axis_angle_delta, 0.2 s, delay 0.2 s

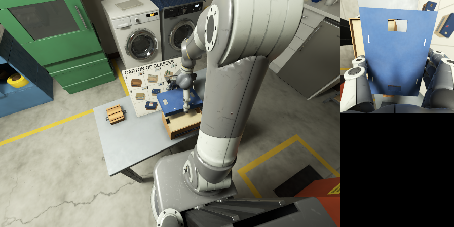R 473 -29 162, -10 18 -98, 99 14 -8, 150, tips 0 -93 176, 30 80 178, 0 80 178, -30 80 178. Base. Camera 7 140 772, 52 -13 -84, -24 -97 0

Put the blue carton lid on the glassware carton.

position: -2.1 -0.3 -0.1; rotation: 0.26 0.69 0.68 0.8; gripper: 13.5; thumb: 0.0 1.2 0.4; index: 0.0 -0.8 0.2; middle: 0.0 -0.8 0.2; ring: 0.0 -0.8 0.2
base: 0.0 0.0 0.0
